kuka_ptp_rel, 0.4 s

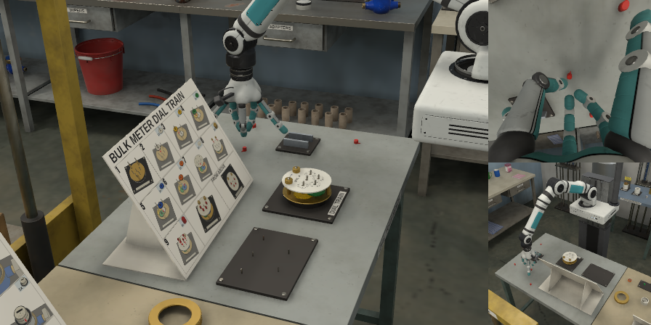R joints 11 59 80 0 41 57, 665 -119 66, 0 0 -100, 38 -93 0, 18, tips 0 -19 145, 111 -36 131, 9 13 145, -10 13 145, -108 -35 133. Torso joints 824. Base. Camera -23 1389 852, 37 -80 -47, -92 -40 -4

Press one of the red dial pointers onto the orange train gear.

PTP_REL {A1 -0.19, A2 3.75, A3 -1.67, A4 0.00, A5 -2.07, A6 0.19}
GRIP(18.7)
SET_thumb({thumb_x 0.0, thumb_y 1.0, thumb_z 1.3})
SET_index({index_x 1.0, index_y 0.2, index_z -0.8})
SET_middle({middle_x 1.2, middle_y 0.5, middle_z 1.5})
SET_ring({ring_x 0.1, ring_y 1.0, ring_z 1.5})
